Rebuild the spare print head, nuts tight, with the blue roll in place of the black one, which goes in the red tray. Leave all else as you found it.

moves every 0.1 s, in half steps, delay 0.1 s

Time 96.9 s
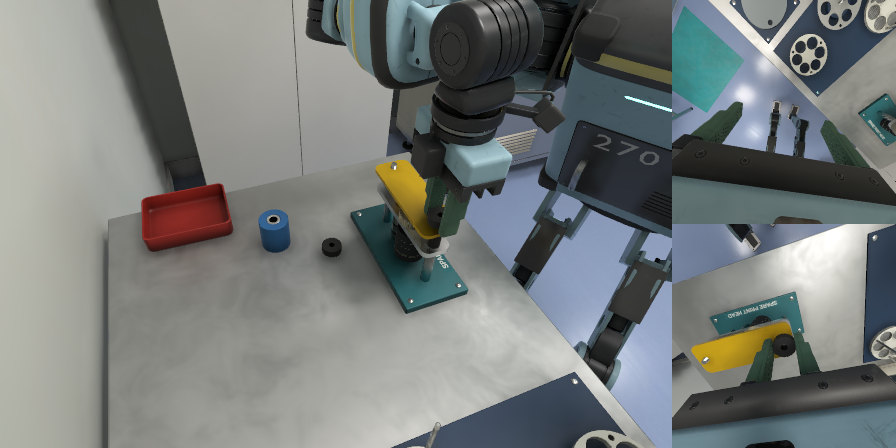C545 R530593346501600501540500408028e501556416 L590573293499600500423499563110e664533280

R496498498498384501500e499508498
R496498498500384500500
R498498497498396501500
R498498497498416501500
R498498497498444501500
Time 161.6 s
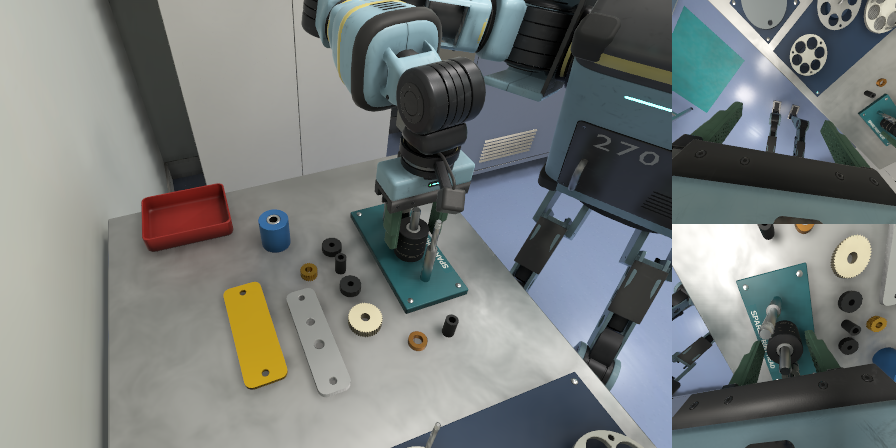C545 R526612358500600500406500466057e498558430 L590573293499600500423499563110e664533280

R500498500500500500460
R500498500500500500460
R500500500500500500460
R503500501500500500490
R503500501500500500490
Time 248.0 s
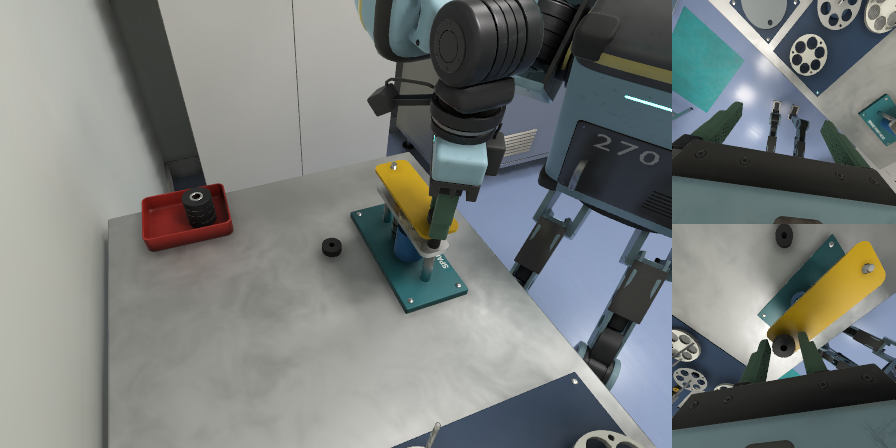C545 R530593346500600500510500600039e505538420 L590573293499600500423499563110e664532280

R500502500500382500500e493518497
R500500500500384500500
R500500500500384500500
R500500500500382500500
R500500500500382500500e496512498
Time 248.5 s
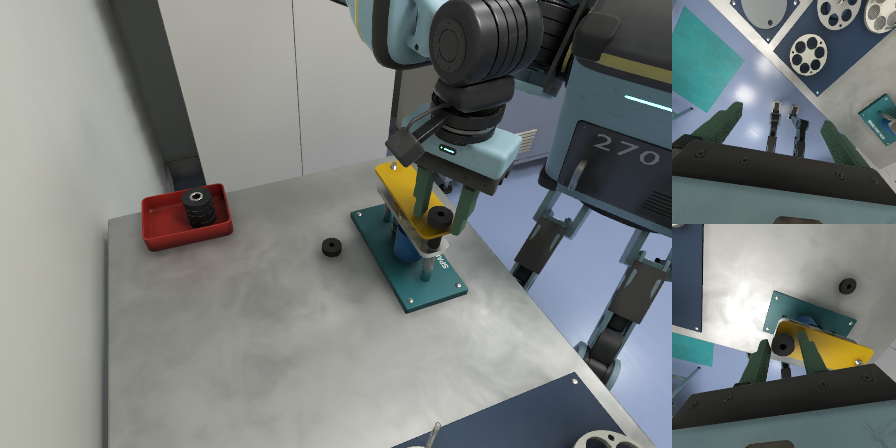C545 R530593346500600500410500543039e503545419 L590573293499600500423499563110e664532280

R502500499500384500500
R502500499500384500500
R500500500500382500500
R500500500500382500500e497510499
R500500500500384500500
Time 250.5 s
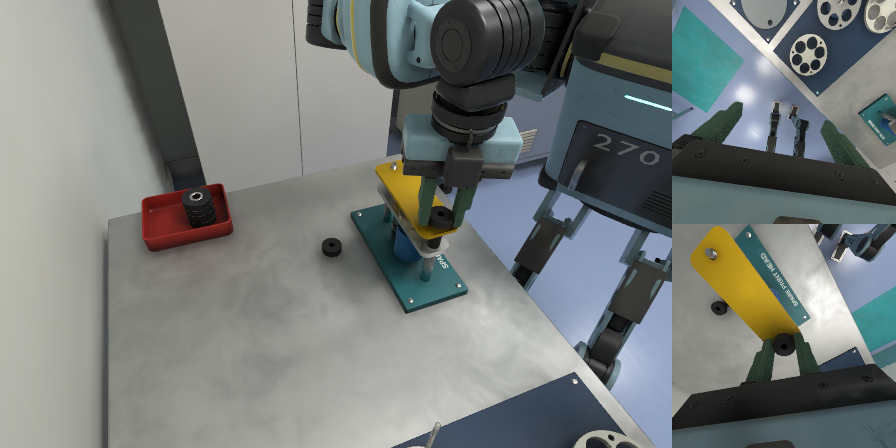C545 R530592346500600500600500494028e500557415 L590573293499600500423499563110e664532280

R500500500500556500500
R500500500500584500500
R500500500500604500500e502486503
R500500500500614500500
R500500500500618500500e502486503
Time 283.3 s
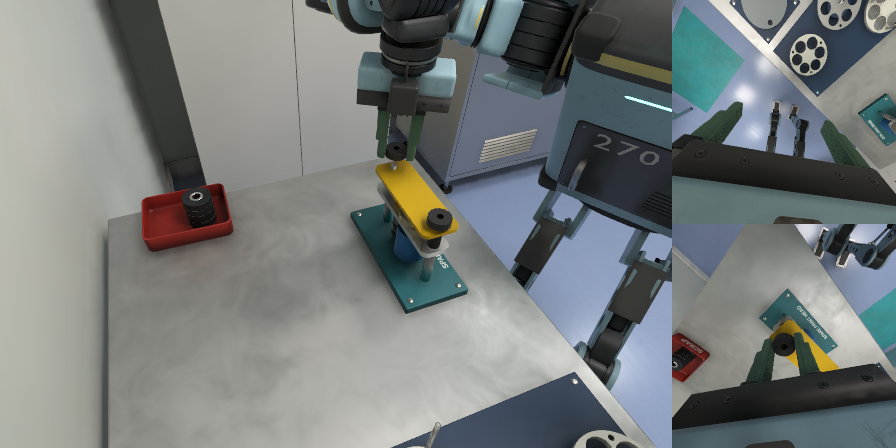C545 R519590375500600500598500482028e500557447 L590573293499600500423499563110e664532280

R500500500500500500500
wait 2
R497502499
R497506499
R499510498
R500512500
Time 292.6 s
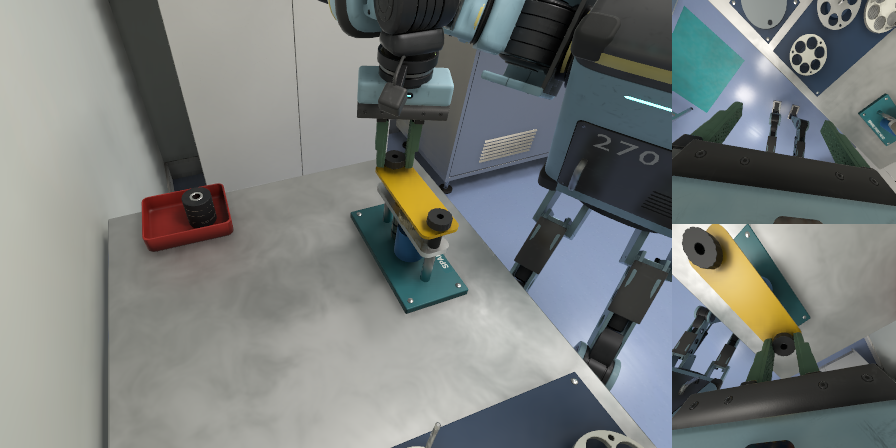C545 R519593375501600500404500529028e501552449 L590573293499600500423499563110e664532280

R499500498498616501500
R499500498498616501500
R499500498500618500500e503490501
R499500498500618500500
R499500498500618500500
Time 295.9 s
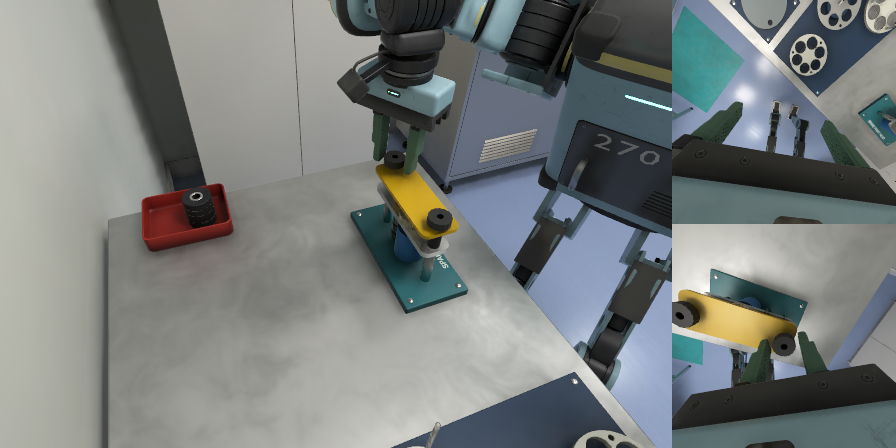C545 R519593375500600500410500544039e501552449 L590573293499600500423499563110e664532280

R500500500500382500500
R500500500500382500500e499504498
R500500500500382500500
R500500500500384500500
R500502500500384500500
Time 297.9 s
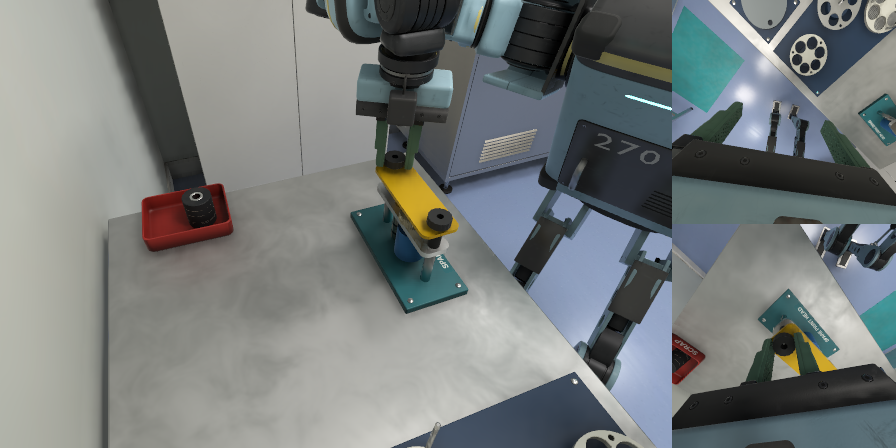C545 R519593375500600500598500481028e499558447 L590573293499600500423499563110e664532280

R500500500500554500500
R500500500500584500500e502490503
R500500500500606500500
R500500500500616500500
R500500500500618500500e501494502
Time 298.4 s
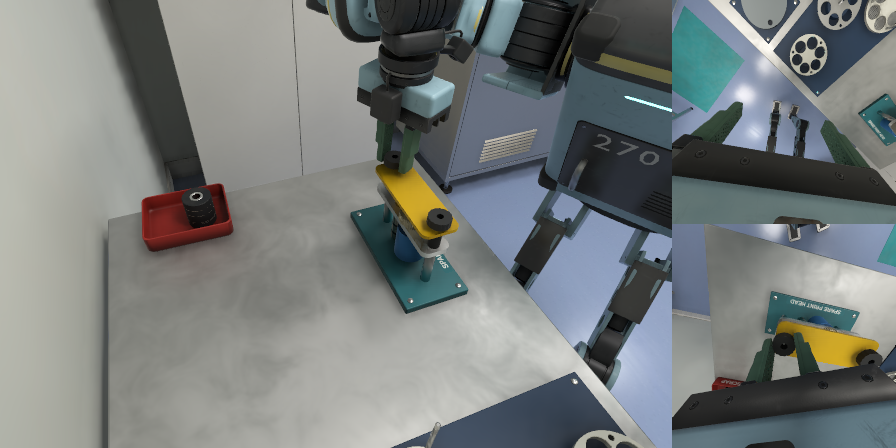C545 R519593375500600500554500416028e500557447 L590573293499600500423499563110e664532280

R500500500500618500500
R500500500500618500500e502490503
R500500500500616500500
R500500500500618500500
R500500500500618500500e502492503
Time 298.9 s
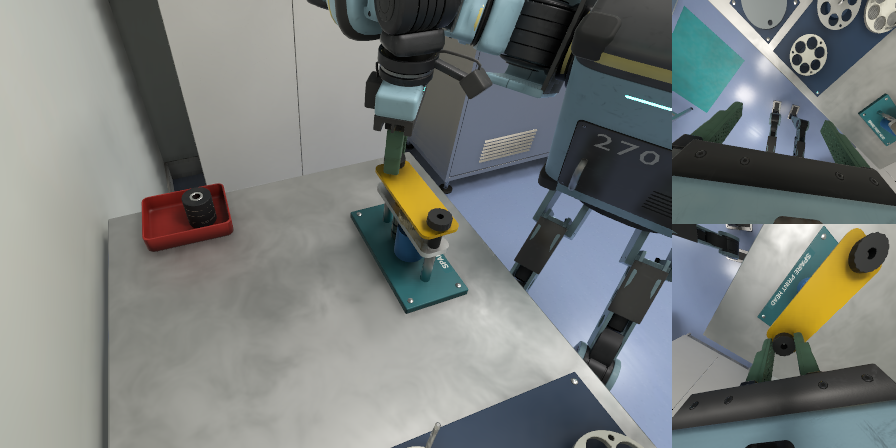C545 R519593375500600501459501409028e500555448 L590573293499600500423499563110e664532280

R500500500498616501500
R499500498498618501500
R499500498500618500500e502490503
R499500498498616501500
R499500498498618501500
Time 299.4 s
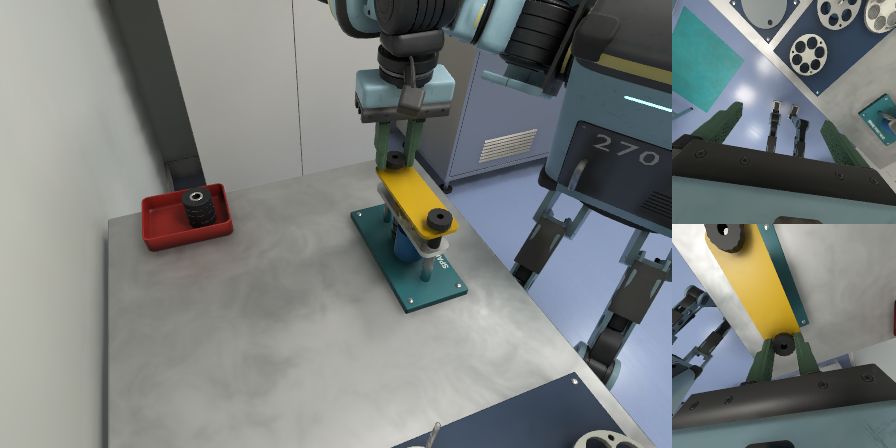C545 R519593375500600500400500506028e501553449 L590573293499600500423499563110e664532280

R499500498498618501500e503488505
R499500498498616501500
R499500498498616501500
R499500498500618500500
R499500498500618500500e503490501
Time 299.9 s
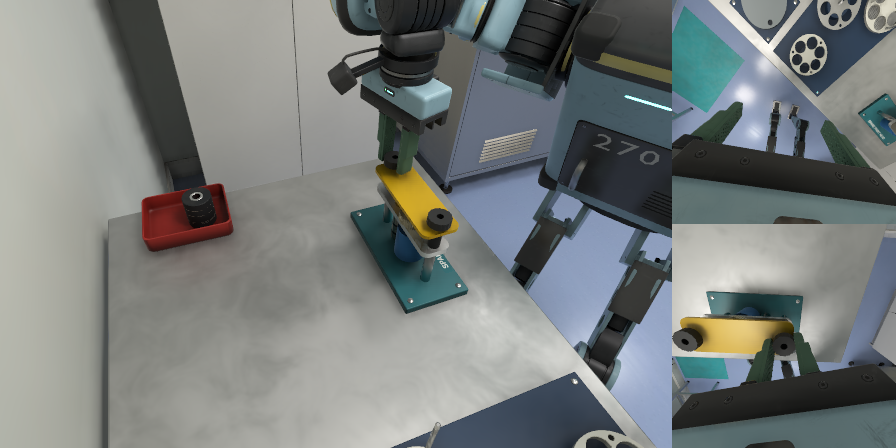C545 R519593375500600500461500592028e501551449 L590573293499600500423499563110e664532280

R499500498500618500500
R499502498500618500500
R499502498500612500500e503490501
R500500500500594500500
R500500500500572500500
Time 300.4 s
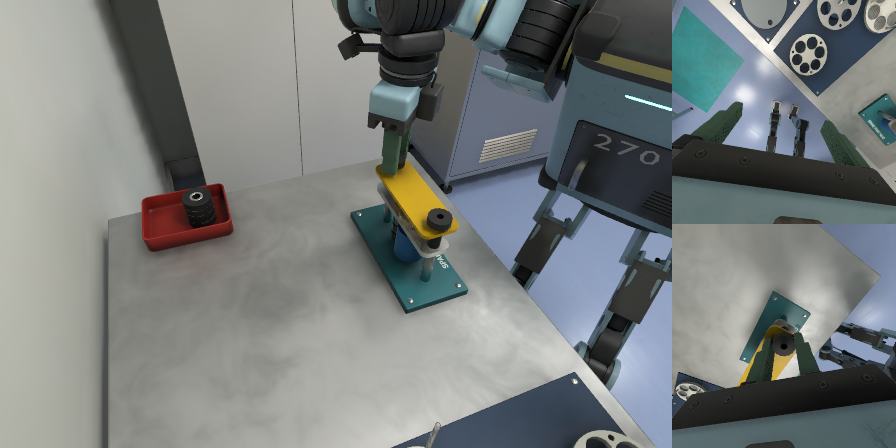C545 R519593375500600500560500580028e502549450 L590573293499600500423499563110e664532280

R500500500500540500500
hold
hold
R500500500500500500511
hold
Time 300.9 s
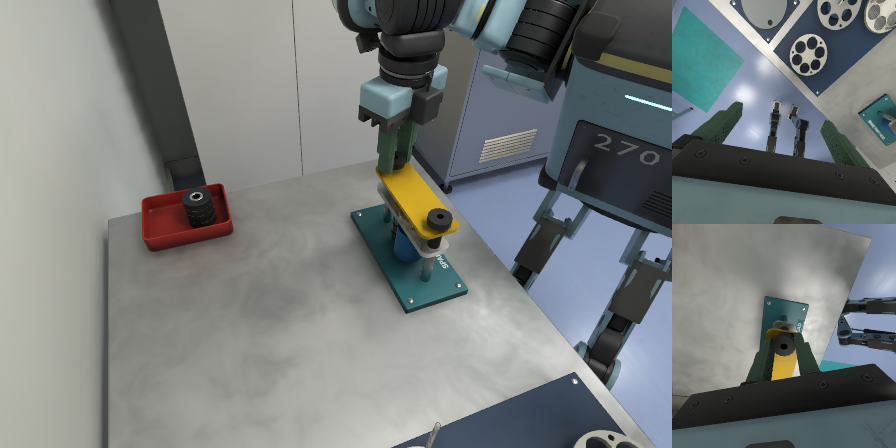C545 R519593375500600500573500568032e502549450 L590573293499600500423499563110e664532280

hold
hold
R500500500500494500500
R500500500500472500500
R500502500500446500500e500500500
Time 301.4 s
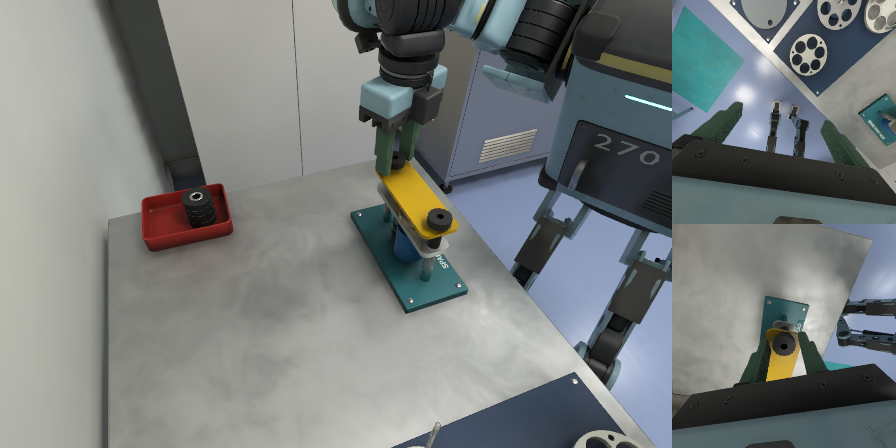C545 R519593375500600500566500575039e502549450 L590573293499600500423499563110e664532280

R500502500500416500500
R500500500500394500500
R500500500500386500500e498506501
R499500498500384500500
R500498500500384500500
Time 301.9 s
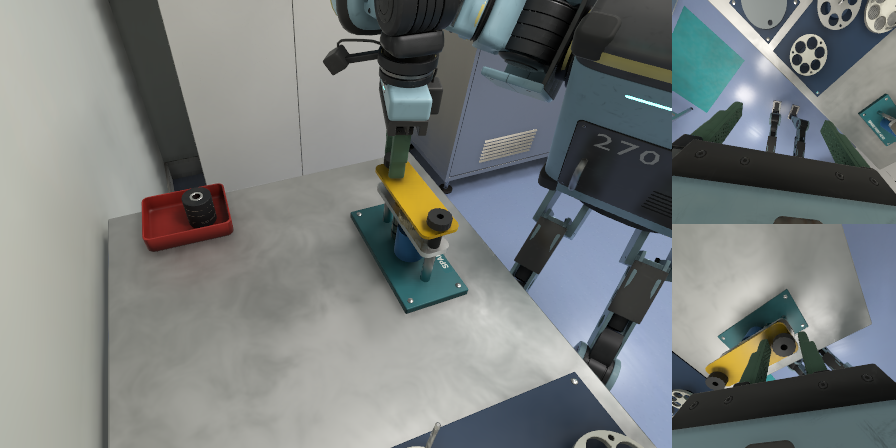C545 R519593375500600500478500597039e501551449 L590573293499600500423499563110e664532280

R500500500500382500500
R500500500500382500500e499504498
R500500500500382500500
R500500500500382500500
R500500500500384500500e498506501
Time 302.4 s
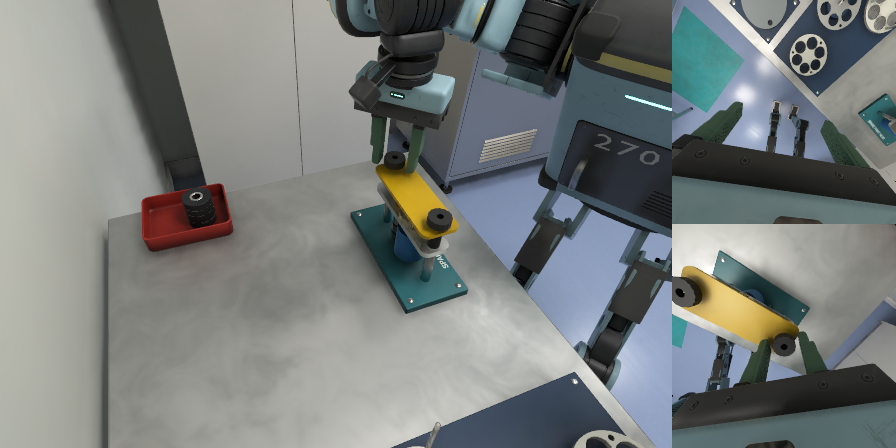C545 R519593375500600500403500523039e501553449 L590573293499600500423499563110e664532280

R500500500500384500500
R500500500500382500500
R500500500500382500500e499504498
R500500500500384500500
R500500500500384500500
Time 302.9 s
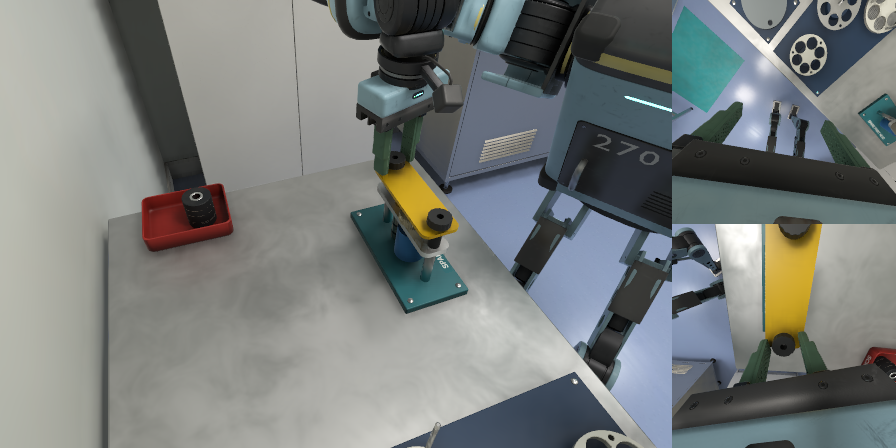C545 R519593375500600500428500431039e500554448 L590573293499600500423499563110e664532280

R500500500500384500500
R500500500500384500500e499504496
R500500500500382500500
R500500500500382500500
R500500500500384500500e499504496
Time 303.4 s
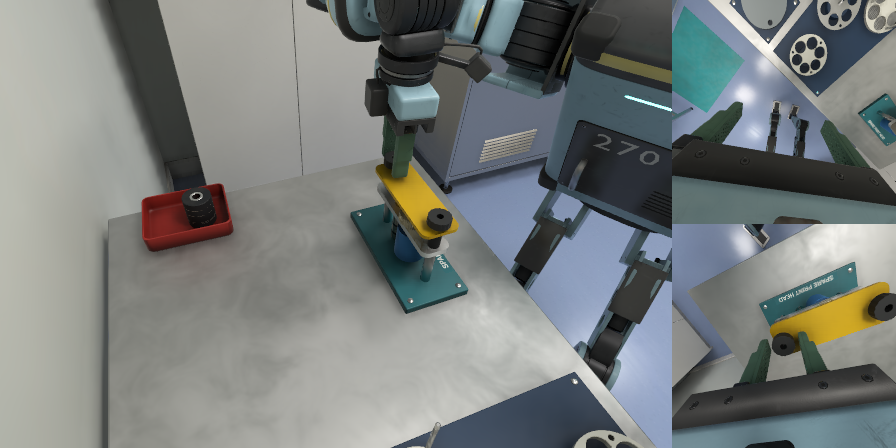C545 R519593375500600500539500408039e500557448 L590573293499600500423499563110e664532280

R500500500501384502500
R500500500501386502500
R500502500500404500500
R500500500500428500461e500502500
R500500500500460500500
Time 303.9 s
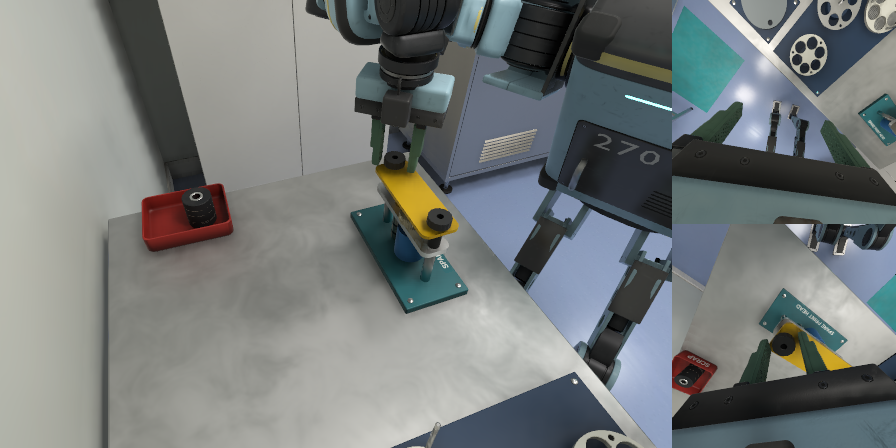C545 R519593375500600500596500471039e499559447 L590573293499600500423499563110e664532280

hold
hold
R500500500500506500500
R500500500500528500500
R500500500500554500500
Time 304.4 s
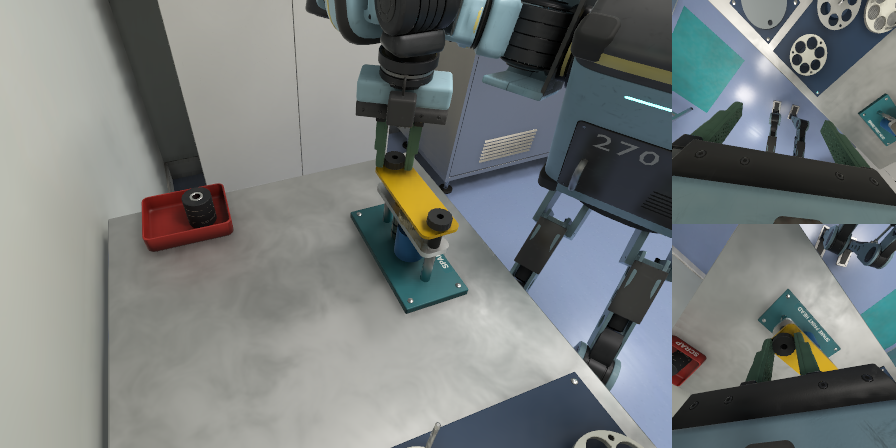C545 R519593375500600500596500474028e499559447 L590573293499600500423499563110e664532280

R500500500500584500500e503488501
R500500500500606500500
R500500500500614500500
R500500500500618500500
R500500500499618498500e503488505
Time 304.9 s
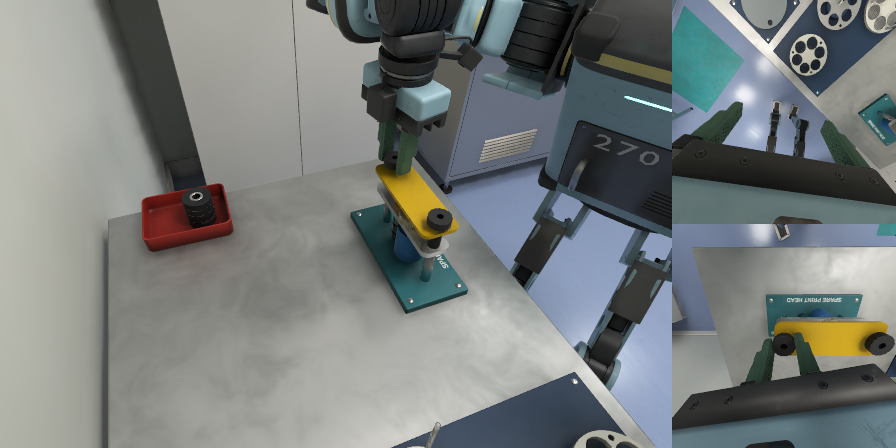C545 R519593375500600500545500410028e500557448 L590573293499600500423499563110e664532280

R500500500499616498500
R500500500500618500500
R500500500500618500500
R500500500498616501500e502494503
R500500500498616501500
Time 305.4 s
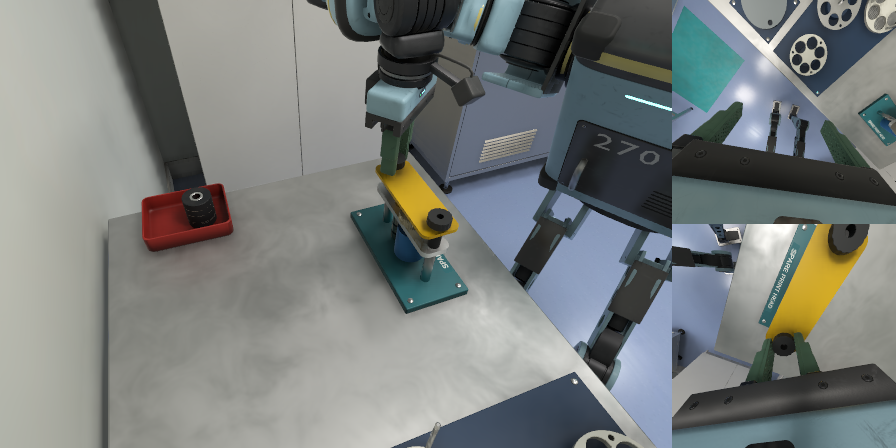C545 R519593375500600501432501427028e500555448 L590573293499600500423499563110e664532280

R499500498498618501500e503488505
R499500498498618501500
R499500498498616501500
R499500498498618501500
R499500498498618501500e504488502
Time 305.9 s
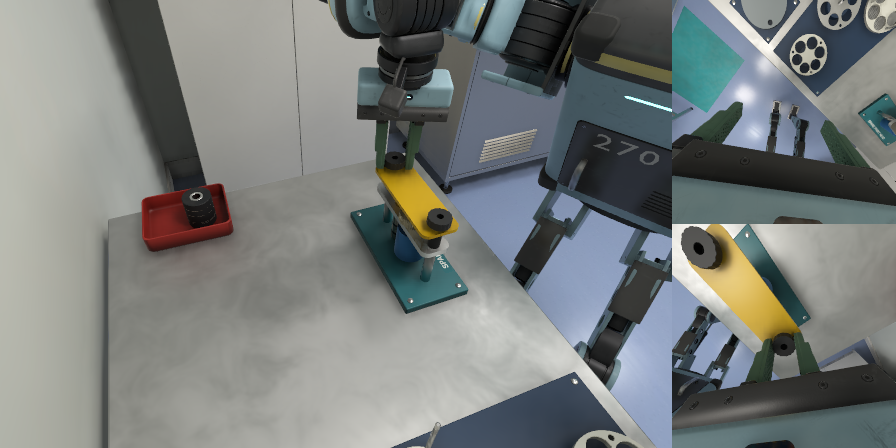C545 R519593375501600500404500529028e501553449 L590573293499600500423499563110e664532280

R499500498498618501500
R499500498498618501500
R499500498500616500500e503490501
R499500498500616500500
R499500498500618500500
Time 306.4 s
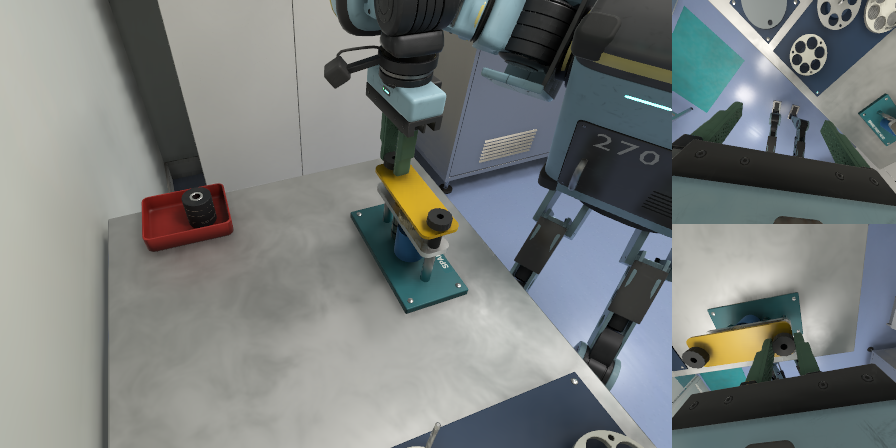C545 R519593375500600500471500596028e501551450 L590573293499600500423499563110e664532280

R499500498500618500500e503490501
R500500500500612500500
R500500500500596500500
R500500500500572500500
R500500500500540500500
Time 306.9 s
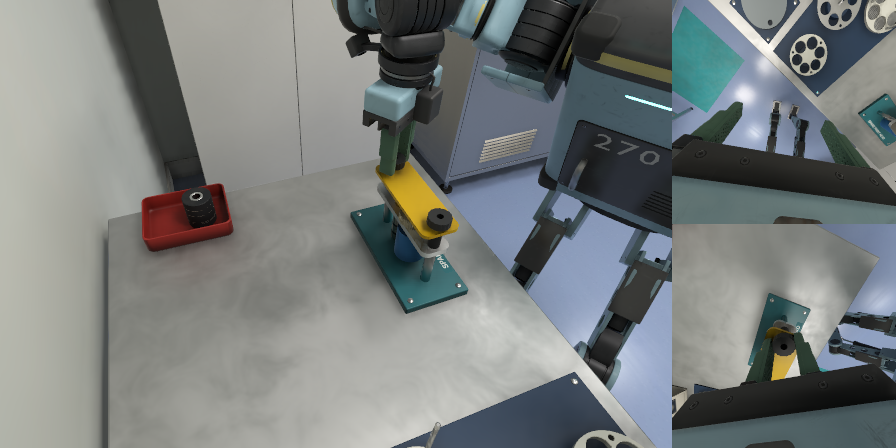C545 R519593375500600500569500573028e502549450 L590573293499600500423499563110e664532280

hold
hold
hold
R500500500500500500510
hold
hold
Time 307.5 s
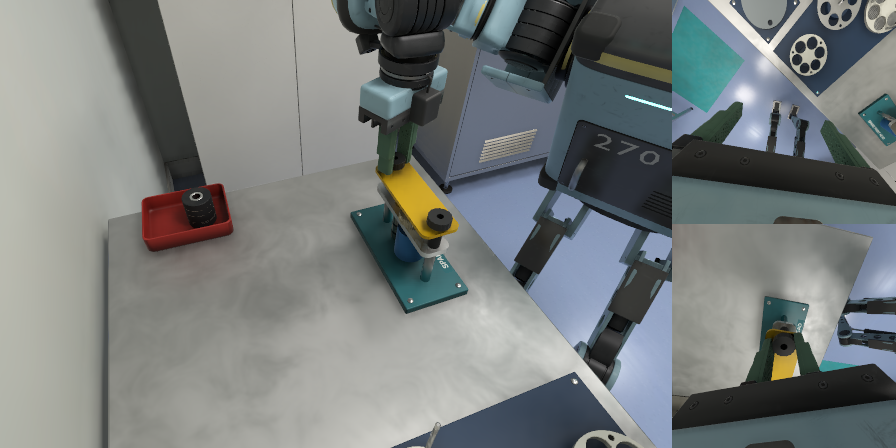C545 R519593375500600500573500568038e502549450 L590573293499600500423499563110e664532280

hold
R500500500500484500500
R500500500500460500500e502496499
R500500500500430500500
R500500500500404500500
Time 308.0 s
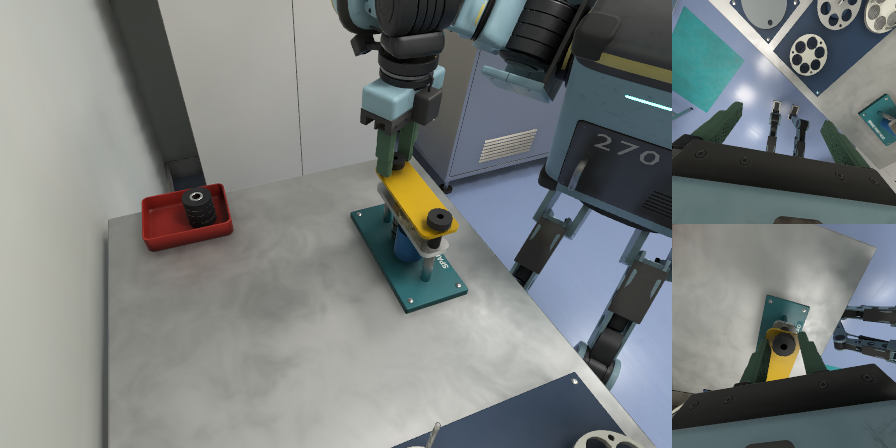C545 R519593375500600500557500582038e502549450 L590573293499600500423499563110e664532280

R500500500500388500500
R499500498500382500500e499504498
R500500500500382500500
R500500500500384500500
R500500500500382500500e497508499
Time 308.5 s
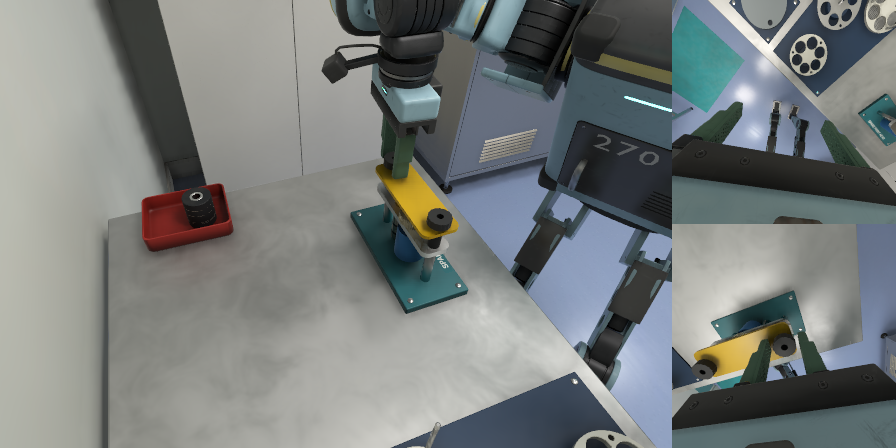C545 R519593375500600500456500590038e501552449 L590573293499600500423499563110e664532280

R500500500500382500500
R500500500498382501500
R500500500498384501500e498508501
R500500500500384500500
R500500500500382500500e499504496
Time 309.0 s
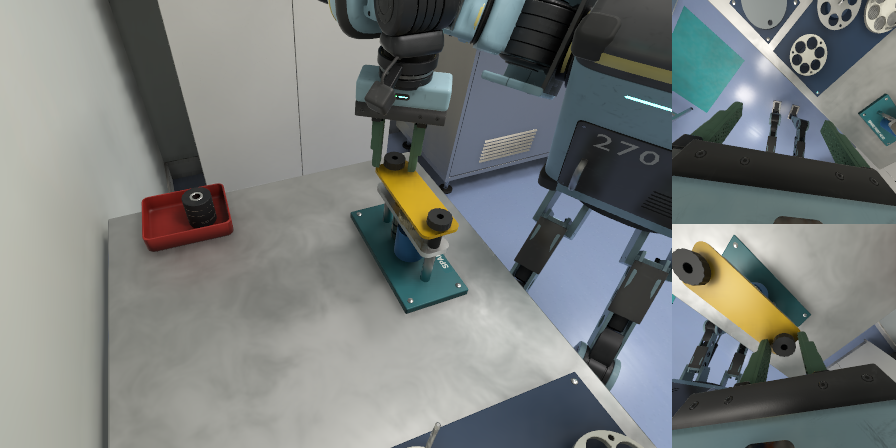C545 R519593375500600499400500502038e501554449 L590573293499600500423499563110e664532280

R500500500500382500500
R500500500500384500500
R500500500501384502500e498506497
R500500500501382502500
R500500500500382500500e500500500
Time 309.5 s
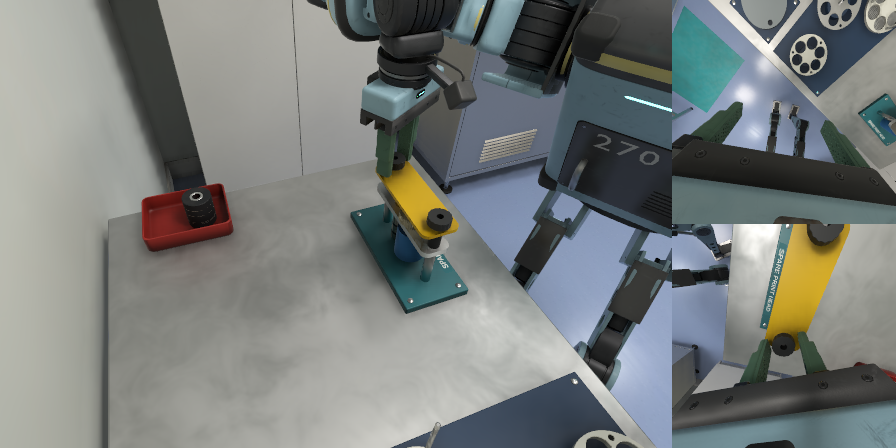C545 R519593375500600500444500417038e500555448 L590573293499600500423499563110e664532280

R500500500500384500500
R500500500500384500500
R500502500500382500500
R500500500500382500500e499506498
R500500500501384502500
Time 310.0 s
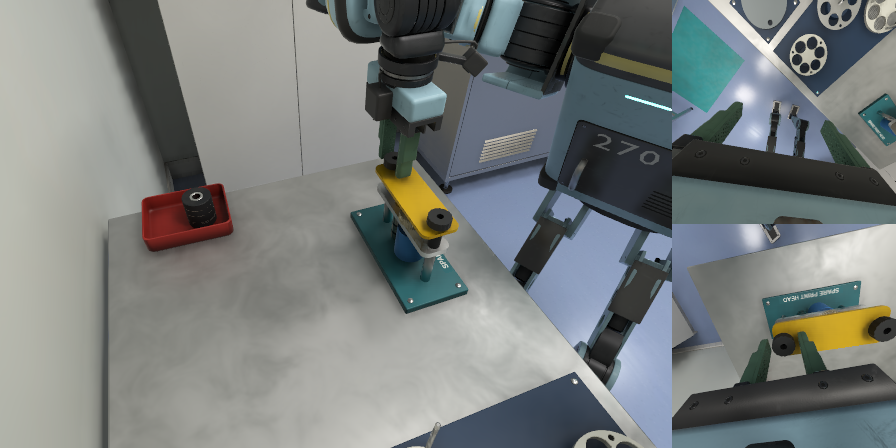C545 R519594375500600500559500419038e500558448 L590573293499600500423499563110e664532280

R500500500501396502500
R500500500500416500500
R500500500500444500461e501496502
R500500500500476500500
hold
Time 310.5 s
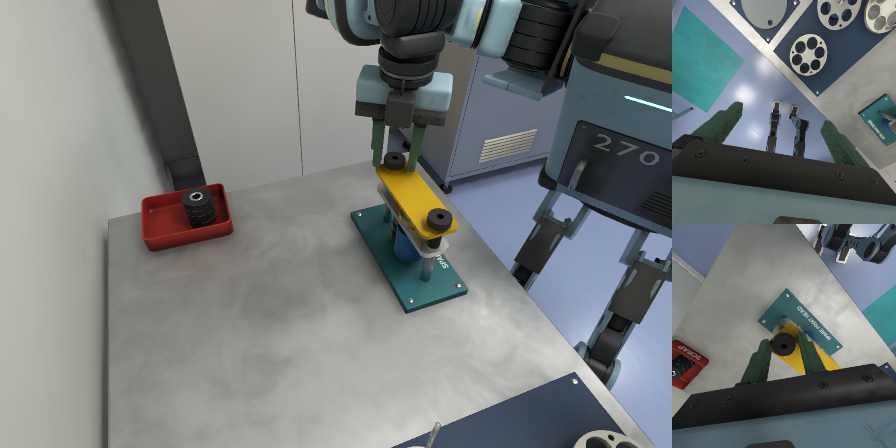C545 R519594375500600500598500482029e500558448 L590573293499600500423499563110e664532280

hold
R500500500500514500500
R500500500500540500500
R500500500500568500500
R500500500500596500500
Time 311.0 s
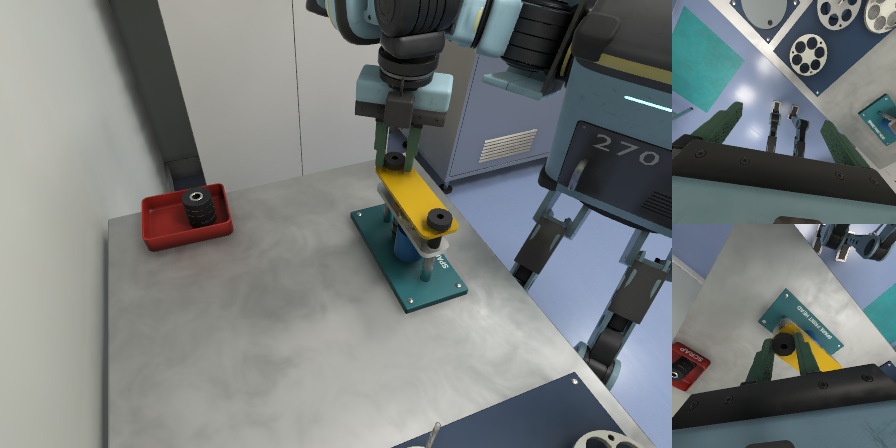C545 R519594375500600500593500462028e500558447 L590573293499600500423499563110e664532280

R500500500500610500500e502492499
R500500500500614500500
R500500500500616500500
R500500500499616498500e503490505
R502500499499614498500
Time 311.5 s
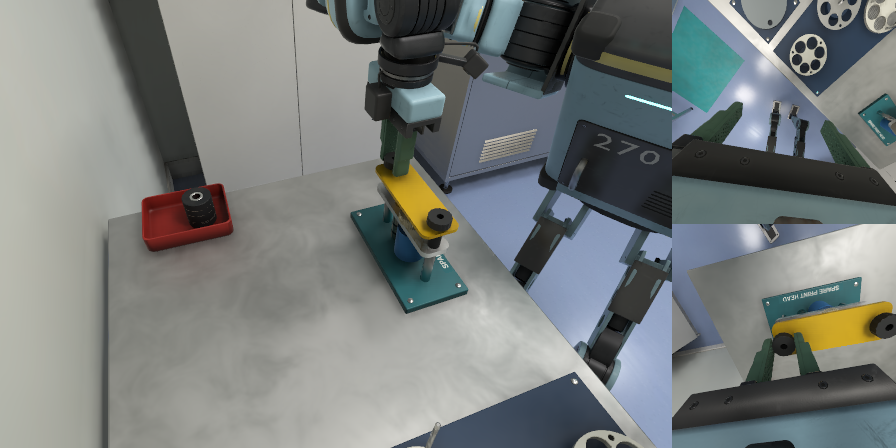C545 R519594375500600500515500401028e500556448 L590573293499600500423499563110e664532280

R502500499500616500500
R502500499500616500500
R502500499500616500500e502490503
R502500499498614501500
R501500497498616501500
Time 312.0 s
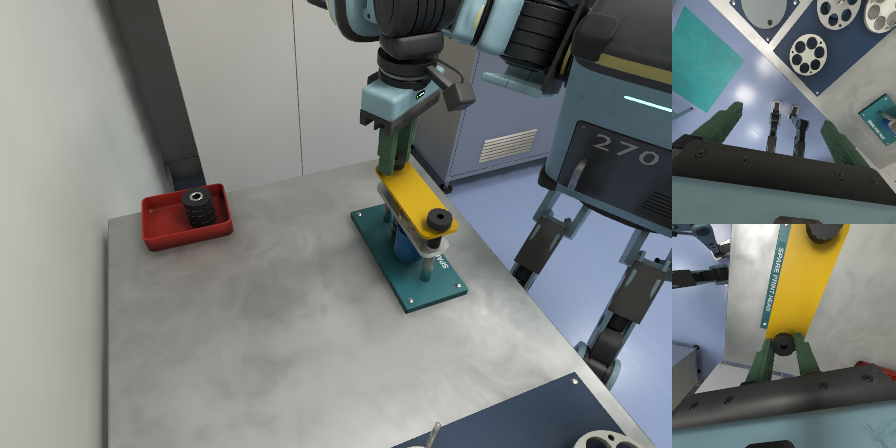C545 R519594375500600501426501432028e500555448 L589573293499600500423499563110e664532280

R501500497498616501500e502490503
R501500497498614501500
R499500498498614501500
R499500498498616501500e502494503
R499500498498616501500
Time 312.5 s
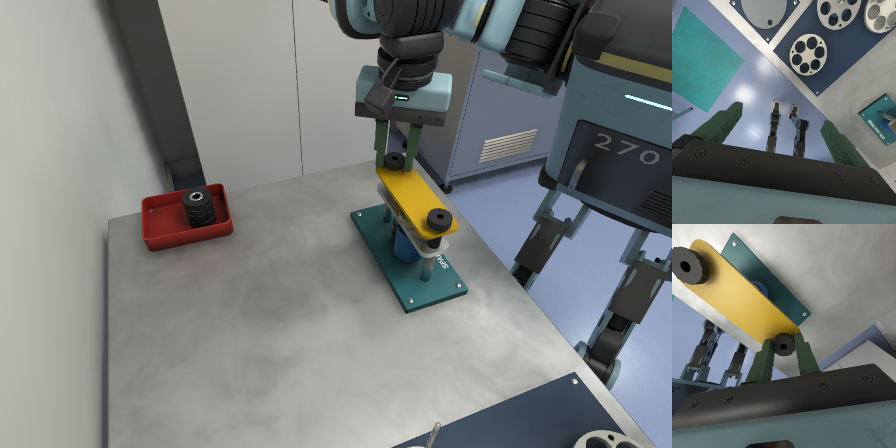C545 R519594375501600500410500544028e501553449 L590573293499600500423499563110e664532280

R499500498498616501500e504488502
R499500498500616500500
R499500498500616500500
R499500498500612500500
R500500500500604500500e504488502
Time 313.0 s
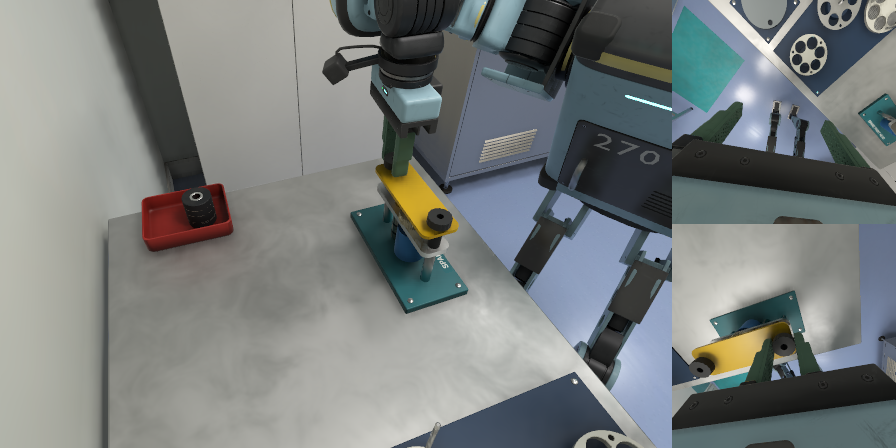C545 R519594375500600500485500599029e501551450 L590573293499600500423499563110e664532280

R502500499500592500500
R502500499500582500500
R499500498500570500500
R497500499500556500500
R500500500500536500500
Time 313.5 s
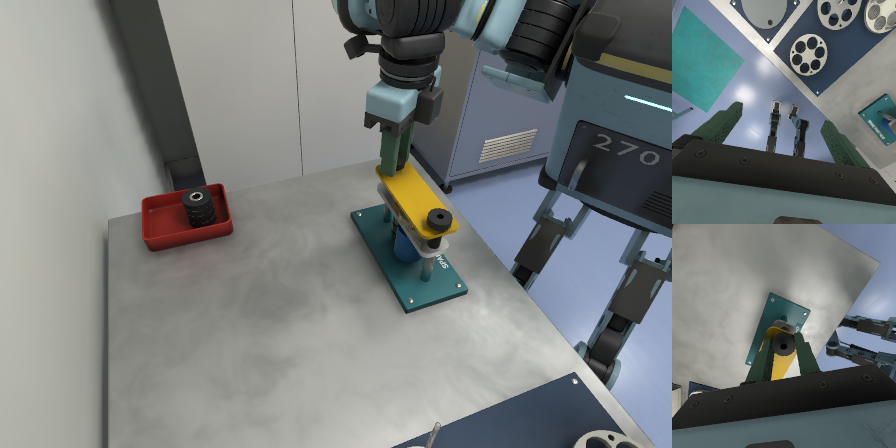C545 R519594375500600500561500580028e502549450 L590573293499600500423499563110e664532280

hold
hold
hold
R500500500500504500516
hold
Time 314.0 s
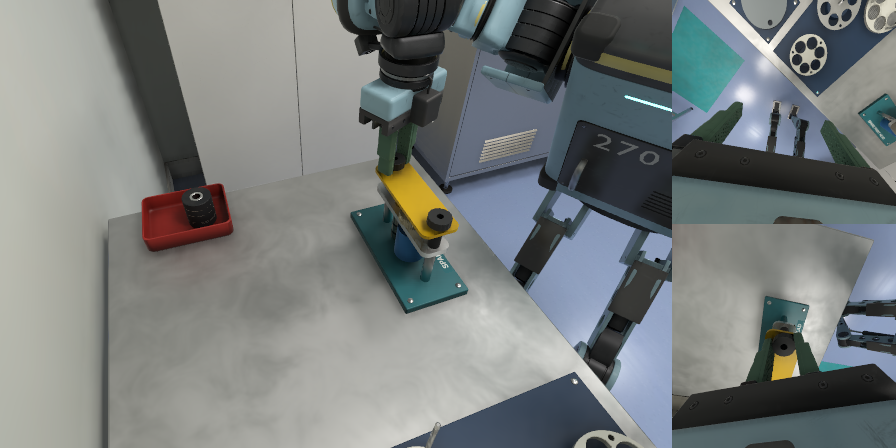C545 R519594375500600500571500570029e502549450 L590573293499600500423499563110e664532280

hold
hold
hold
hold
R500492500
R500480500500500500540
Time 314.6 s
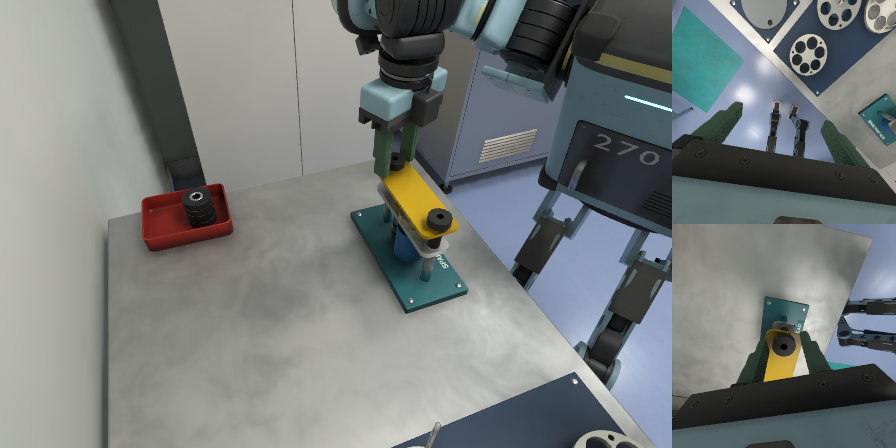C545 R519593375500600500573500569044e502549450 L590573293499600500423499563110e664532280

R499456498500500500540e506478498
R499434498498500501540
R500420500500500500540
R500420500500500500531
R499428498
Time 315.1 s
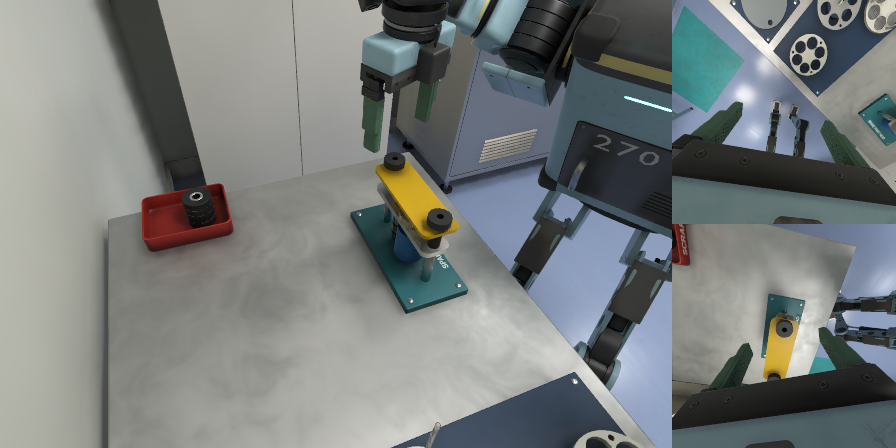C545 R519576375500600500572500569107e504542448 L590573293499600500423499563110e664532280

R499440498
R500460500
R500480500
hold
hold
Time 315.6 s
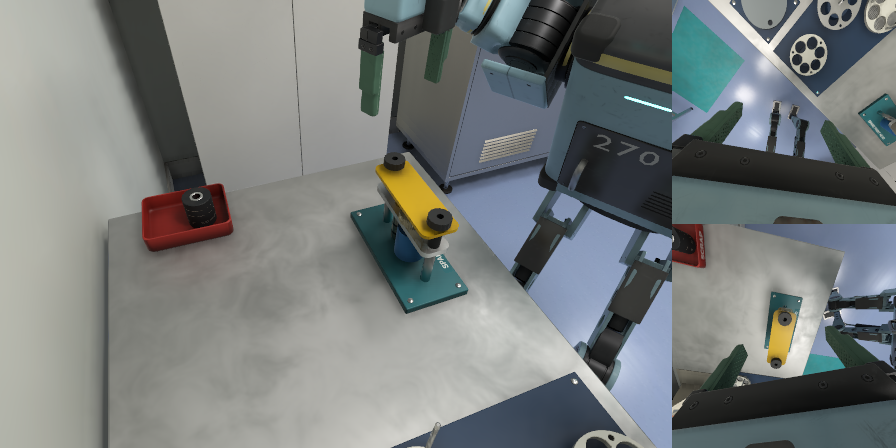C545 R519566375500600500572500569109e505539446 L590573293499600500423499563110e664532280

R500500500
hold
hold
hold
hold
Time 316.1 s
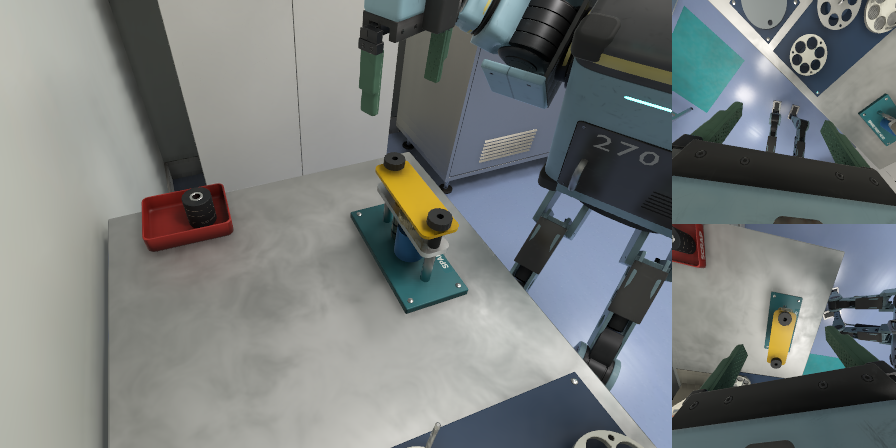C545 R519566375500600500572500569109e505539446 L590573293499600500423499563110e664532280

hold
hold
hold
hold
hold
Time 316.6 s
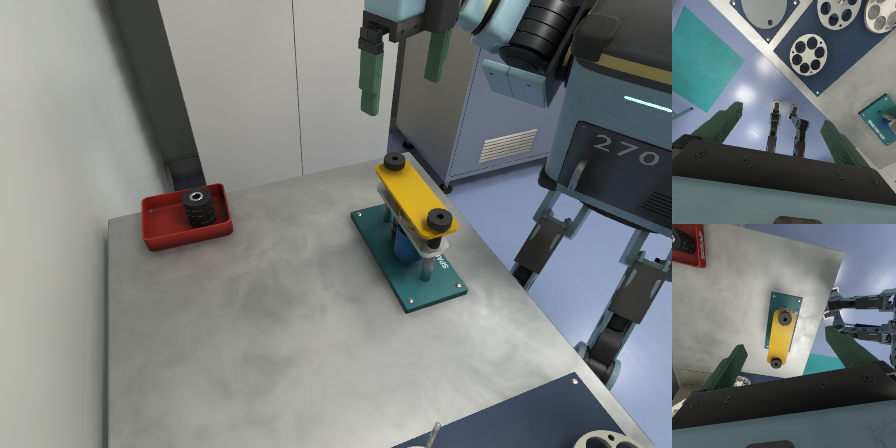C545 R519566375500600500572500569109e505539446 L590573293499600500423499563110e664532280

done
